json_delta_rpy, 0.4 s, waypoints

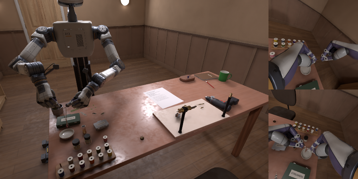R 712 -81 202, -8 33 -94, 100 6 -6, 0, tips 9 43 124, 18 45 124, 6 45 63, -10 43 56, -22 42 51. L 707 -34 200, 4 -90 -43, -100 -8 6, 0, tips 10 -42 124, 18 -45 124, 6 -45 63, -10 -43 56, -22 -42 51. Base. Camera 1449 135 660, -85 23 -47, 26 97 1

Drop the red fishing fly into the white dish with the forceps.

{"right": {"position": {"x": -2.0, "y": 1.1, "z": -19.6}, "rotation": {"roll": 0.1, "pitch": 0.0, "yaw": 0.8}, "grip": 0.01, "thumb": {"thumb_x": 10.2, "thumb_y": 31.1, "thumb_z": -15.2}, "index": {"index_x": 6.0, "index_y": -26.7, "index_z": -16.9}, "middle": {"middle_x": 0.0, "middle_y": 0.5, "middle_z": -0.5}, "ring": {"ring_x": -0.1, "ring_y": 0.1, "ring_z": 0.1}, "little": {"little_x": 0.8, "little_y": -0.8, "little_z": 0.6}}, "left": {"position": {"x": -2.6, "y": -8.3, "z": -18.4}, "rotation": {"roll": -0.5, "pitch": 0.1, "yaw": -0.5}, "thumb": {"thumb_x": 9.6, "thumb_y": -30.7, "thumb_z": -14.7}, "index": {"index_x": 6.1, "index_y": 26.6, "index_z": -16.8}, "middle": {"middle_x": 0.0, "middle_y": 0.4, "middle_z": 0.3}, "ring": {"ring_x": -0.1, "ring_y": 0.2, "ring_z": -0.3}, "little": {"little_x": 0.3, "little_y": 0.0, "little_z": 0.0}}}
